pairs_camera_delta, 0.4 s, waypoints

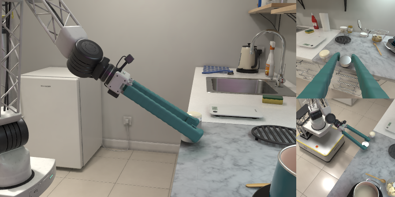R 146 97 956, 83 54 15, -2 30 -95, 68. Camera 374, 1 -97 -24

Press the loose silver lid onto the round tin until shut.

position x=+1 y=+0 z=+2 grip=-12
